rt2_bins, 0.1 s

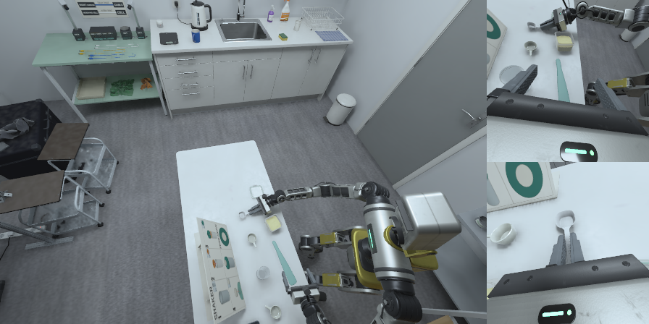R 601 -163 15, 76 46 -45, 51 -86 0, 10. L 364 153 181, 21 -82 -53, -97 -26 1, 110. Base. Camera 691 287 1231, 1 -55 -83, -99 -15 9

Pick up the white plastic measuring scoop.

0 128 128 130 128 128 128 255 128 128 128 128 128 128 0 128 128 128
